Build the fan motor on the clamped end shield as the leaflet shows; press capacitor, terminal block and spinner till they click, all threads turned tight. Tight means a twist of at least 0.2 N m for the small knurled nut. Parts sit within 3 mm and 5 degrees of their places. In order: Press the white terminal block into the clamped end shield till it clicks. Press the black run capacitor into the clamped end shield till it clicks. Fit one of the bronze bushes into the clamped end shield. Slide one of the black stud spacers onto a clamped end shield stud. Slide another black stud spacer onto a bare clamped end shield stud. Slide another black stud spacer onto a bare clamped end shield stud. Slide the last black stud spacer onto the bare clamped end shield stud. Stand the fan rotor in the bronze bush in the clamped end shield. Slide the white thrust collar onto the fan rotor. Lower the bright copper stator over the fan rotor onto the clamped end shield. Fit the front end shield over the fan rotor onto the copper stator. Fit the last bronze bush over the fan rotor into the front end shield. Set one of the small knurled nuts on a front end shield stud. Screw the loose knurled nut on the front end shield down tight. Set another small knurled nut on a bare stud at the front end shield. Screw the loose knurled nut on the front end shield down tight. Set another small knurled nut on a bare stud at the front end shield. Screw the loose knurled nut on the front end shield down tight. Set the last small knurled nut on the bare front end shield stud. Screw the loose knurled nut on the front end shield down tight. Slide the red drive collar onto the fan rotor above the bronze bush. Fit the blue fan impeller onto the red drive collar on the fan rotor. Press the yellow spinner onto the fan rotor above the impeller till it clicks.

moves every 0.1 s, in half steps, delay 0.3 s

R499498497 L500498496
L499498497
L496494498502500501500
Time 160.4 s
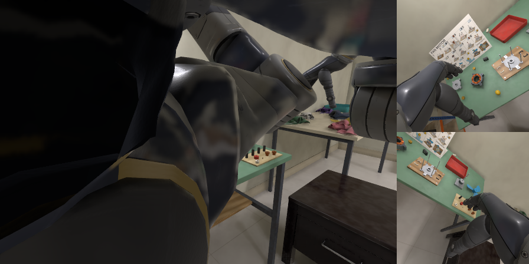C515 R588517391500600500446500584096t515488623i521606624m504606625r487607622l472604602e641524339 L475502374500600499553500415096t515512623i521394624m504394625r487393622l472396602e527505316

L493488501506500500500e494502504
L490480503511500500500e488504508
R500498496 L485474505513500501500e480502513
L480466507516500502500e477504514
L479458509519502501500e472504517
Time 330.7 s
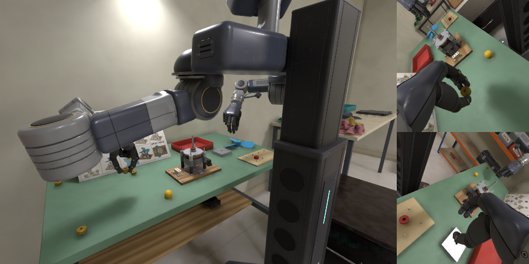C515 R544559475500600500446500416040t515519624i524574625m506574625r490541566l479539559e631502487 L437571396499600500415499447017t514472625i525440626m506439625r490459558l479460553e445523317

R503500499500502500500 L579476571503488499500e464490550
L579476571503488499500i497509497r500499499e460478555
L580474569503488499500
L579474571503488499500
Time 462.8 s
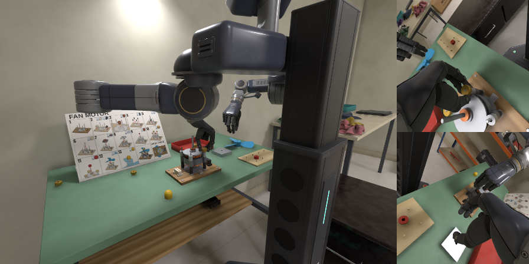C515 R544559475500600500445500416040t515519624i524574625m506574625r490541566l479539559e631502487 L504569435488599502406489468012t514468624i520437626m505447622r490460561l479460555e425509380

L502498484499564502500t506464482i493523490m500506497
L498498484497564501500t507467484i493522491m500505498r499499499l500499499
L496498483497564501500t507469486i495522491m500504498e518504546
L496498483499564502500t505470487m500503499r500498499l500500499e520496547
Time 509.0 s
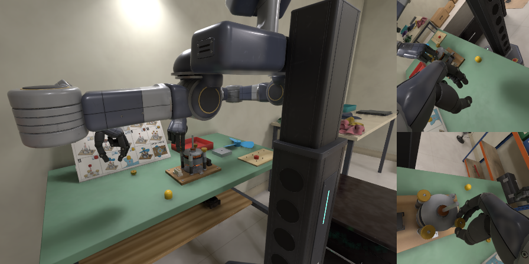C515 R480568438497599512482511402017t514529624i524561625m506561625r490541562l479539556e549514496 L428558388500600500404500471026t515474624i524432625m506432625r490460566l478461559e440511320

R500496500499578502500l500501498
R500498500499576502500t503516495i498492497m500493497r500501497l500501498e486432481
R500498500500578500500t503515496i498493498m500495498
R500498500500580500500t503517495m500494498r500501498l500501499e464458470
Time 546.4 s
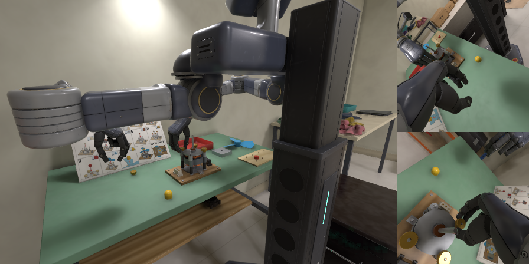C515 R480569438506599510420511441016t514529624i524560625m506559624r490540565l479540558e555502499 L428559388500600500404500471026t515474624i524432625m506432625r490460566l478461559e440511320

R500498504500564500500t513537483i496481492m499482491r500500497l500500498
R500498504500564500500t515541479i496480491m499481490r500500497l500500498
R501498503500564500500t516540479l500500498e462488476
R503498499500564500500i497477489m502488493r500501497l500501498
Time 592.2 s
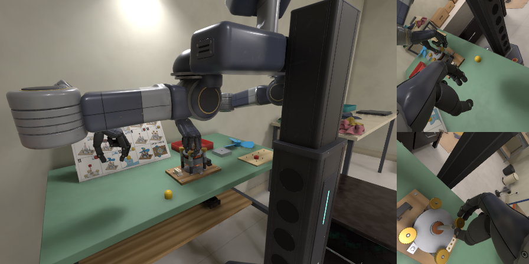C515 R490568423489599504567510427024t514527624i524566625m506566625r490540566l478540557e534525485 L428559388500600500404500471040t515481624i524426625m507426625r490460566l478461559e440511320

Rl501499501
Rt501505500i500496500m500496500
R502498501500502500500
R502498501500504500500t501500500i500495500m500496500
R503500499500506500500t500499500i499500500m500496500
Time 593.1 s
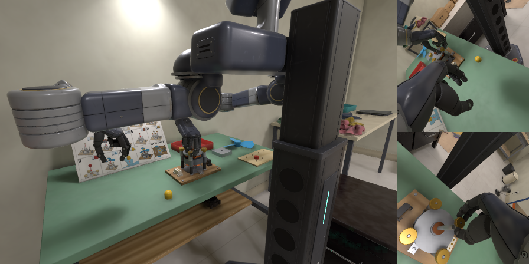C515 R490568423489599504565510425020t515528625i524564626m507562625r490540566l479539560e534525485 L428558388500600500404500471040t515481624i524426625m507426625r490460566l478461559e440511320

R502498501502604501500t501514496i499492498m499495497r500500497l501500497e563512543
R501498498499614502500t502515496i499492498m499493497
R501498498499614502500t503516496i498491498m500492497r500500497l501501497e559500535
R501498498499608502500t504518495i498491497m500492496r500500497
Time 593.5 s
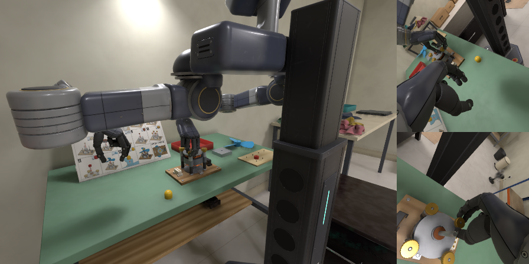C515 R490568423491599508542511410017t514529624i524563625m506560625r490540566l479539559e539528488 L428559388500600500404500471040t515481624i524426625m507426625r490460566l478461559e440511320

R501498498499602502500t504519494i498490497m500492496l500500498e531502515
R501498498497602501500t505519494r500500497l500500498e513550488
R501498498499604502500i499491497l500500498e495592464
R501498498500608500500e472570456
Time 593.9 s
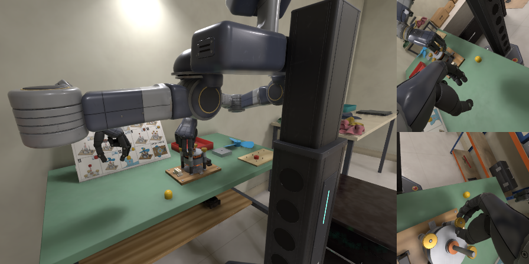C515 R490568424500599513461511409016t513530624i523562625m506559625r490540562l479540555e551528495 L428558388500600500404500471040t515481624i524426625m507426625r490460566l478461559e440511320

R501498498500606500500m500493497r500501498l500501498
R500496496501568503500
R500496496501526503500
Rr499501499l500501499
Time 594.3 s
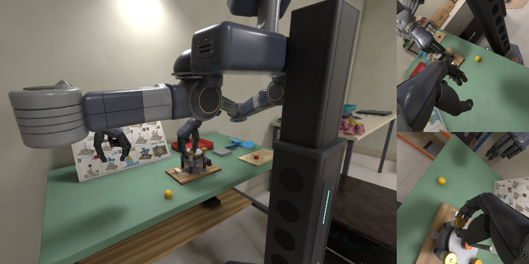C515 R490568424509599509408511463015t513530624i524561625m506559624r490540559l479540553e551541490 L428558388500600500404500471040t515481624i524426625m507426625r490460566l478461559e440511320

hold
Rt505516495i498493498m499494498r500501499
R500496496500496500500t502506498i499497499m500498499r501500500
R502496494500490500500t500499500i500501500m500501500l500499501
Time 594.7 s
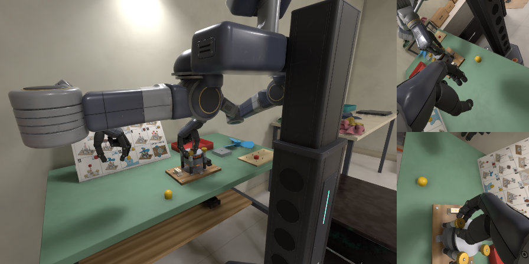C515 R490568424510599506401511493015t513530624i524561625m507559625r490541557l478541551e547542487 L428558388500600500404500471040t515481624i524426625m507426625r490460566l478461559e440511320

R502492494500454500500t500499500i501502500m500502500r500499501
R504486495500412500500t500498500i501503500m500504500e534484527
R505488498500396500500i500503500e531448541
R505494498499396502500t500499500e516414541
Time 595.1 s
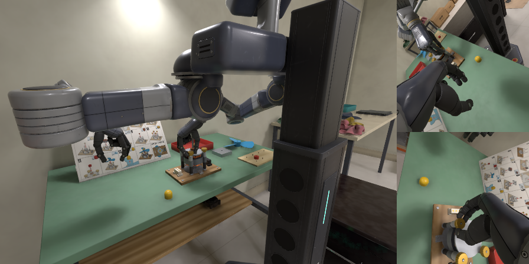C515 R490568424510599507402511486019t512527624i524562625m506560625r491541557l478541552e547542487 L428559388500600500404500471040t515481624i524426625m507426625r490460566l478461559e440511320

R504498500499398502500e503436525
R504500500498398499500t501501500i500501500m500502500r500500502l501500501
R504500500498396499500r500500504l501499504
R506498500498390499500t502502500i500501500m500502500r500499504l500499503e447498470
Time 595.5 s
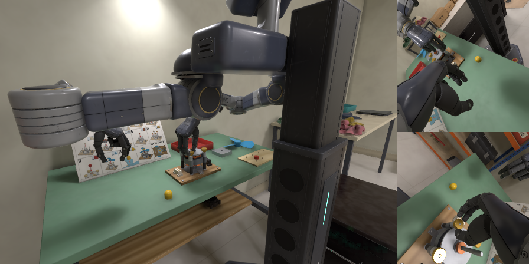C515 R490566423502599513439512422024t512525624i524565625m506564625r490541558l478540552e552531495 L428558388500600500404500471040t515481624i524426625m507426625r490460566l478461559e440511320

R506502500500384500500r500498503
R504508502500382500500r500499503l500500502e430484454
R504510502500398500500e438484455
R504506500500442500500e466492473
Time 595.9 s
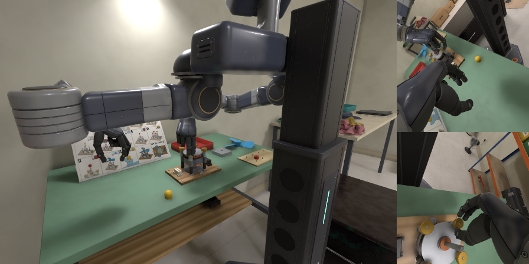C515 R490566423494599510515511402024t514527624i524566625m506566625r491540562l478539555e545528492 L428558388500600500404500471040t515481624i524426625m507426625r490460566l478461559e440511320

Rr500501501l500500502
Rr500501501
hold
Rt501501500i500496500m500496500r499500501l501500501
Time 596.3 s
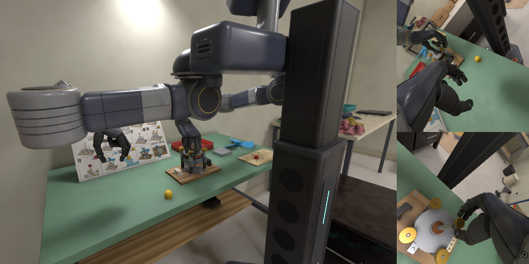C515 R490568423490599504567510427024t514527624i524566625m506566625r491539564l478540557e534526484 L428559388500600500404500471040t515481624i524426625m507426625r490460566l478461559e440511320

R503500499500502500500
R503500499500504500500i500496500m500496500r500500501
R502498501500506500500i500495500m500496500
R502498501499506502500i499500500m500496500
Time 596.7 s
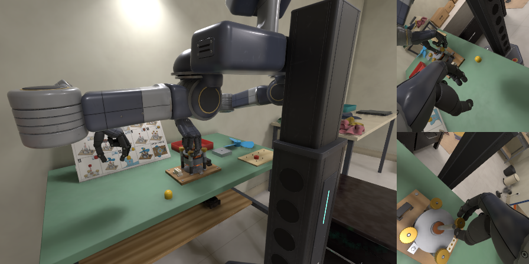C515 R491568423489599504567510427022t515527625i524564625m506564625r490540565l479539559e534526484 L428558388500600500404500471040t515481624i524426625m507426625r490460566l478461559e440511320

R502500501501506503500t500503500i499499500m500499500
R502500501502520501500t501511497i499495498m500497498r500500498l500500499
R500500500500560500500t502516496i499492498m499494497r500500497l500500497e536508528
R501500498500598500500
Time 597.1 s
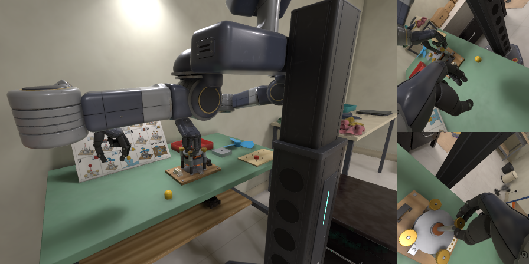C515 R491568423489599504564510424020t515527625i524562626m507561626r490540566l479539559e535526485 L428558388500600500404500471040t515481624i524426625m507426625r490460566l478461559e440511320

R501498498500614500500t502515496i499491497m499493497r500500497l501500497
R501498498499614502500t502517495i498490497m500492497r500500497e561506536
R501500498499606502500t503519494r500500497l501501498
R501500498500602500500t504520494i498489497m500492497r500500497l500500498
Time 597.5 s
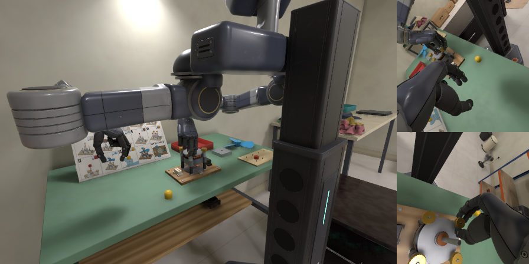C515 R490568423494599510517511402017t514529624i524562626m506561625r490540563l479539557e542528490 L428559388500600500404500471040t515481624i524426625m507426625r490460566l478461559e440511320

R501500498500602500500l500500498e517534496
R501498498499602502500r500501497l500500498e502568475
R501498498499604502500t504521493i498490496l500501498
R501500498500606500500
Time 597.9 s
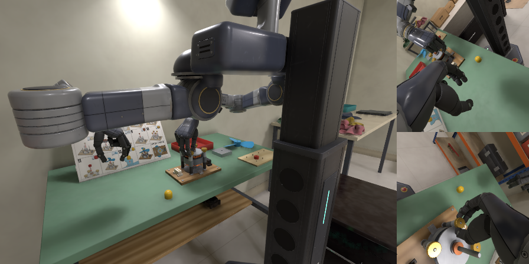C515 R490568424503599512441511420016t514529624i524561626m506559625r491540560l479540554e552529496 L428558388500600500404500471040t515481624i524426625m507426625r490460566l478461559e440511320

R501498498502582501500r499501499l500501499
R502498496502538501500
hold
Rt506521494i498491497r500502499l500501499
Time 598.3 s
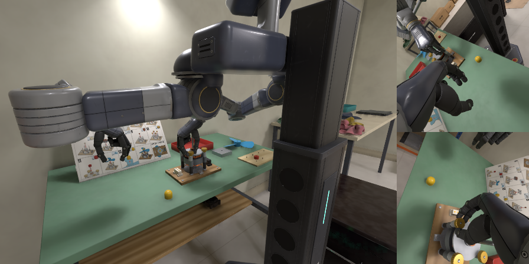C515 R490568424510599506402510484016t513529624i524560625m506559625r491541557l479541552e550538491 L428558388500600500404500471040t515481624i524426625m507426625r490460566l478461559e440511320

hold
Rt503511497i499495498m500496498r500501500
R502498496500496500500t499500500i501500500m500499500r500499501l500499501
R502496494501470498500t499499500i500501500m500502500
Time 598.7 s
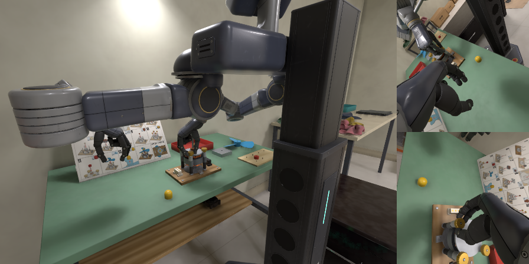C515 R490568424510599505401510493016t513529624i524560625m506559625r490542556l478542551e547538489 L428558388500600500404500471040t515481624i524426625m507426625r490460566l478461559e440511320

R504490495503426499500t500498500i500503500m500503500r500499500e529484525
R504488495502400501500t500498500i500504500m500503500e531438541
R505492498500398500500i500503500m500502500e522408541
R506498502498400499500e513444522
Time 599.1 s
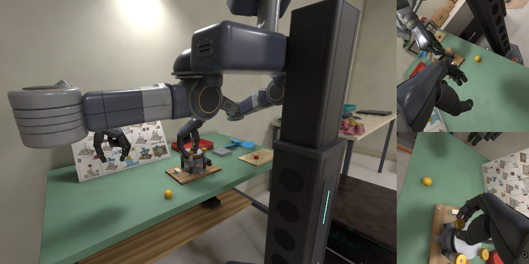C515 R490568423510599507403511476020t512526625i524561625m506561625r490542557l478541551e548538490 L428559388500600500404500471040t515481624i524426625m507426625r490460566l478461559e440511320

R504498502498400499500t501502500i500502500m500503500r500499502l501499502
R504498500498398499500t502502500r500499506l501498503
R506500500500394500500l501499505
R506500500499388502500e443498466
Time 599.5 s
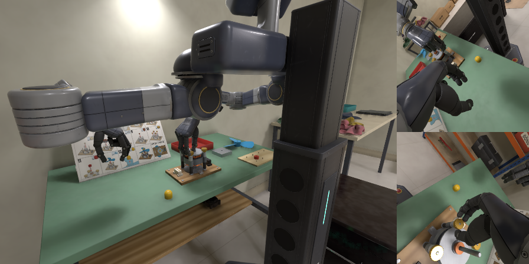C515 R490567423502599512447511416024t512524625i524565625m506563625r490541557l478541552e552525497 L428558388500600500404500471040t515481624i524426625m507426625r490460566l478461559e440511320

R504504500500384500500t501501499r500500502l500499503
R504510502500384500500r500500502l500500502e431486452
R504510502500416500500t501501500r500500502l500500502
R504504502500464500500r500500502
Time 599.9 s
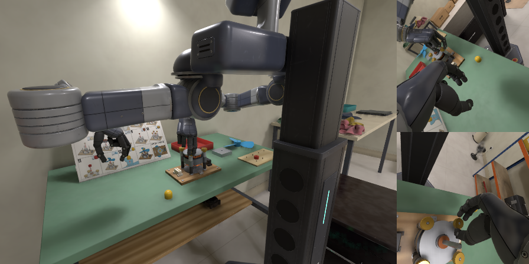C515 R490567423492599509525511404025t514526625i524566625m506566625r490540563l479539557e544526492 L428558388500600500404500471040t515481624i524426625m507426625r490460566l478461559e440511320

Rr500500502l500500501
hold
hold
hold
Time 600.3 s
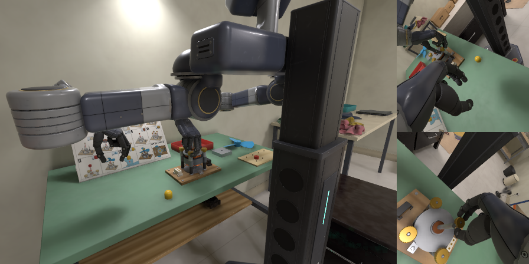C515 R490568423489599504568510427024t515527624i524566625m506566625r490540565l478539559e534525485 L428559388500600500404500471040t515481624i524426625m507426625r490460566l478461559e440511320

R501500498502502501500t500505500i500496500m500496500
R503498499500504500500
R504498500500506500500t500501500i500496500m500496500
R503500499500506500500i499500500m500495500
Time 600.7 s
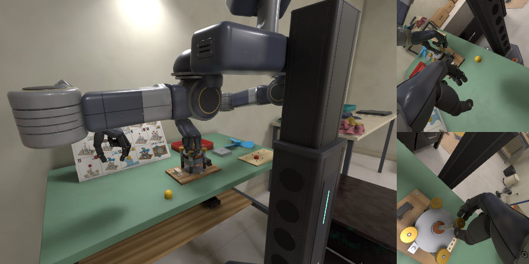C515 R490568423489599504567510427023t515527625i524566625m506566625r490540566l478539559e534525485 L428558388500600500404500471040t515481624i524426625m507426625r490460566l478461559e440511320

R503500499500506500500t501507498i499498499m500499499
R503500499500514500500t501516496i499495498m500496498r500500498l501500498
R503500499500552500500t502518495i499493498m500496497r500500497e530506523
R501498498499592502500l501501497
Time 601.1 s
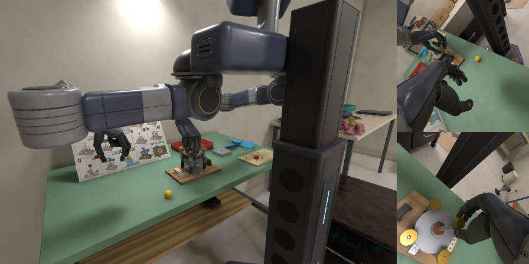C515 R490568423490599505564510424020t515528625i524564625m506561626r490540566l478539559e534525485 L428558388500600500404500471040t515481624i524426625m507426625r490460566l478461559e440511320

R502498496499610502500i499492498m500495498r500500497e565512542
R502498496500614500500t503517495i498491498r500500497l500500498
R500498496500610500500t503518494m500494498r500500497l500500498
R499498497499604502500t504521493i498491497m500493497r500500497l500500498e537486521
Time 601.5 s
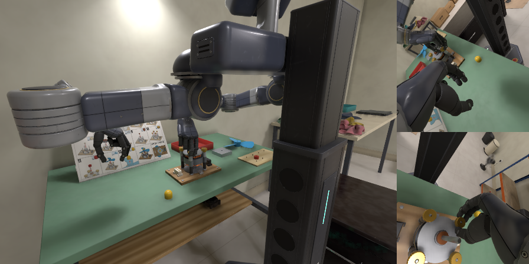C515 R490568424493599509521511403016t514531624i524563625m506561624r490540563l479540556e541527490 L428559388500600500404500471040t515481624i524426625m507426625r490460566l478461559e440511320

R499498497499600502500l500501498e523516507
R499498497500602500500m500494498r500501497l500501498e502580475
R499498497500606500500l500501498e482588458
R498498499502610501500
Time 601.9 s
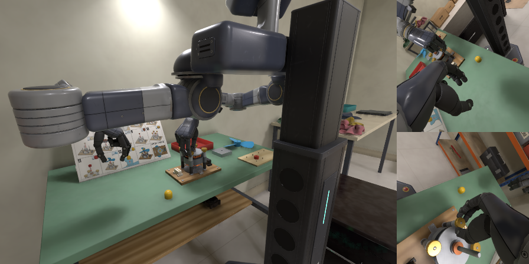C515 R490568424502599512444511418016t514530624i524562625m506560624r490540560l479540554e552526496 L428558388500600500404500471040t515481624i524426625m507426625r490460566l478461559e440511320

R498498499502590501500t506522493r499501499l500501499
R499498497501546503500
hold
Rt507522493r500501499
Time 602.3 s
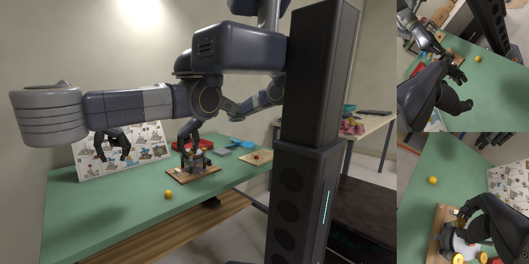C515 R490568424510599507402511482016t513530624i524562625m506560625r490541557l478541552e550539490 L428558388500600500404500471040t515481624i524426625m507426625r490460566l478461559e440511320

R499498497
Rt504512497i499496499m500497499
R499498497501496498500t500501500i500499500m500499500r500499500
R500496496501474498500t500499500i500501500m500502500
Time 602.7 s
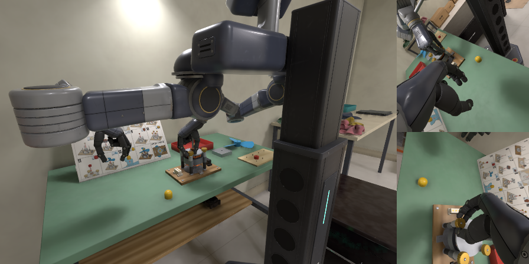C515 R490568424510599505401510493016t513530624i524561625m506560625r490542556l478542551e547540488 L428558388500600500404500471040t515481624i524426625m507426625r490460566l478461559e440511320

R502490496503432499500t500498500i500503500m500503500
R503488497502402501500t500499499i500504500m500504500e532458537
R504492500500396500500i500502500e526416547
R506496502500400500500e511426531
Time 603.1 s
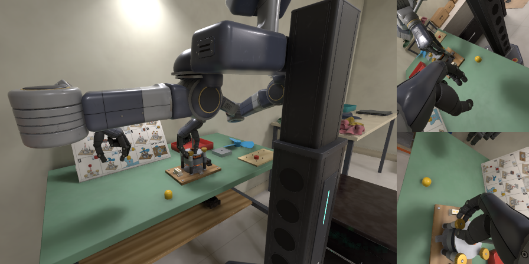C515 R490568423510599507403511478020t512526625i524562625m506562625r490541556l478542551e548540489 L428559388500600500404500471040t515481624i524426625m507426625r490460566l478461559e440511320

R504498502500400500500
R504500502498400499500t501500500i500501500m500501500r500499504l500500502
R504500500498394499500t502501500l501498505e460504477
R506500500500388500500m500501500l500499504
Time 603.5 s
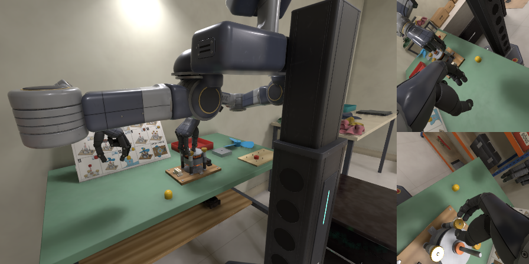C515 R490567423502599513445512417024t512526624i524565625m506565625r490541556l478542551e552527496 L428558388500600500404500471040t515481624i524426625m507426625r490460566l478461559e440511320

R506502502500384500500r500501504l501497504
R506510502500382500500t501501500r500500504l501498503e431486452
R504510502500412500500r500501503e450482464
R502504501500462500500r500500502e475492481
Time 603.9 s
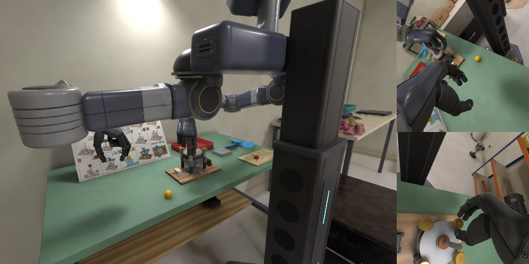C515 R490567423493599509523511403024t514527624i524566625m506566625r490540561l478540555e544527492 L428558388500600500404500471040t515481624i524426625m507426625r490460566l478461559e440511320

Rl500501501
Rr500499501
R504500500502500501500r500499501
R503500499l500500501
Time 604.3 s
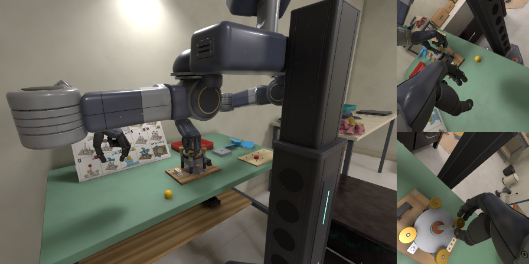C515 R490568423489599504567510426024t515527624i524566625m506566625r490541564l479538558e534525485 L428559388500600500404500471040t515481624i524426625m507426625r490460566l478461559e440511320

Rt500505500i500496500m500496500r500500501
R503498499500502500500
R503498499500504500500t501500500i500496500m500495500
R503500499500506500500t500499500i499501500m500495500
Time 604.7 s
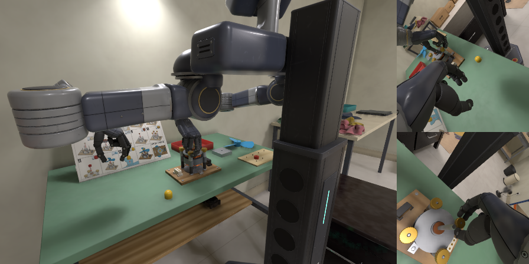C515 R490568423489599504567511427023t515527624i524566625m506566625r490540566l479539559e534525484 L428558388500600500404500471040t515481624i524426625m507426625r490460566l478461559e440511320

R504500500500506500500m500495500
R502500501500506500500t500501500i500499500m501500500
R502500501500516500500t501508498i500496499m500499498r500500499l500500499
R502500501499556502500t502513497i499494499m500496498r500500497l501500497
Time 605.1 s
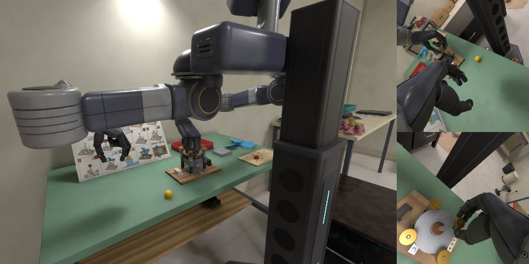C515 R491568423490599505565510424019t515527625i524564625m506560625r490540566l479539560e534525485 L428558388500600500404500471040t515481624i524426625m507426625r490460566l478461559e440511320

R500498500501596503500t502513496i499494498m499494497e559514541
R501498498500612500500t502514496i499493498m499493497r500500497l501501497
R501498498500614500500t503515496i499492498r500500497l501500497e562502538
R501498498499608502500t503517495i499491498m500492497r500500497
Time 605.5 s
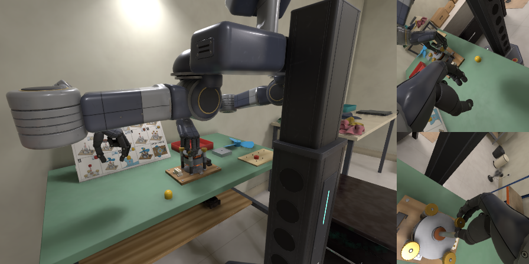C515 R490568423491599508539511409017t514530624i524563625m506560625r490540564l479539558e538527487 L428559388500600500404500471040t515481624i524426625m507426625r490460566l478461559e440511320

R501498498499602502500t504519494i498491497r500500497l500500498
R502498496500602500500m500492497r500500497l500500498e519528501
R502498496500604500500l500500498e501580472
R501498498499606502500r500501498l500501498e484582459
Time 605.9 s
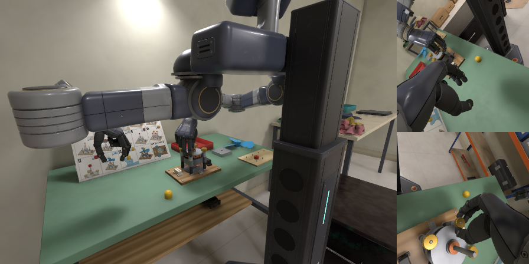C515 R490568424500599512459511410016t514530624i524562625m506559625r490540561l480539555e551528495 L428558388500600500404500471040t515481624i524426625m507426625r490460566l478461559e440511320

R501498498501608503500
R501498498502586501500
R500498496502542501500r499501499l500501499
hold
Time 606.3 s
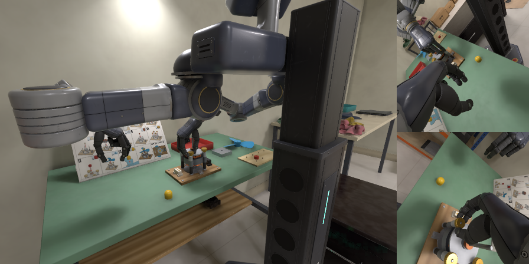C515 R490569424509599508407511466015t514530624i523562625m506559625r491540558l479540552e552539491 L428559388500600500404500471040t515481624i524426625m507426625r490460566l478461559e440511320

hold
R502496496500496500500t504515495i500494498m500495497r500501499
R502496496500488500500t501505499i500498499m500498499r501500500
R502492494500450500500t500499500i500501500m500501500
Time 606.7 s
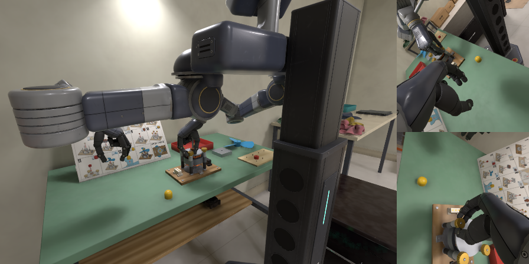C515 R490569424510599506401511494016t513529624i523561625m506559625r490541557l478541551e547541487 L428558388500600500404500471040t515481624i524426625m507426625r490460566l478461559e440511320

R503486493500410500500t500498500i499502500m500502500r500499501e533484526
R504488495500394500500t500498500i499503500m500503500e529446540
R505494498499394502500i500502500e518414542
R504498500497398501500i500501500e502438522
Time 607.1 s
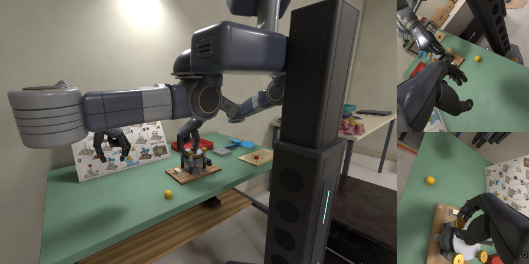C515 R490568423509599509406511468019t514527625i523562625m506560625r491541557l478541551e549541489 L428559388500600500404500471040t515481624i524426625m507426625r490460566l478461559e440511320

R504500502498400499500
R506500502500396500500t500501500m500503500r500500503l500499503
R506500500500390500500t501501500i501501500
R506502500500386500500t501501500m500503501l501497504e434492460
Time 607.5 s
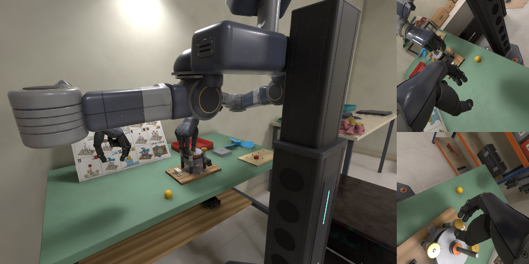C515 R490567423500599512456511411023t514526624i523564625m506562625r490541557l478541551e552527496 L428559388500600500404500471040t515481624i524426625m507426625r490460566l478461559e440511320

R506508500500384500500t501501500r500500505l500499505
R504510502500400500500i500501500m500501500e443484460
R502506501500446500500r500500504
Rl501500502
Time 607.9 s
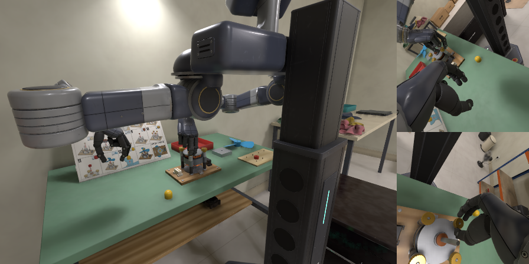C515 R490567423491599508537511408024t514526624i524565625m506566625r490541560l479539555e542528490 L428559388500600500404500471040t515481624i524426625m507426625r490460566l478461559e440511320

hold
Rr500500501
hold
Rt500503500i500499501m500498501
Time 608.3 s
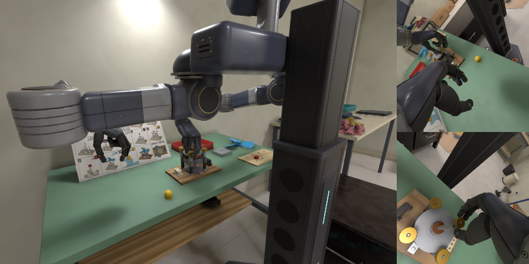C515 R490568423489599504566510426024t515527624i524566625m506566625r490540565l479539559e534526484 L428559388500600500404500471040t515481624i524426625m507426625r490460566l478461559e440511320

Rt500506500i500497501m500496501
R504500500500504500500i500496500m500495500
R504500500500506500500t500500499i500494500m500494500
R503500499500506500500t500503499i500498499m500499499
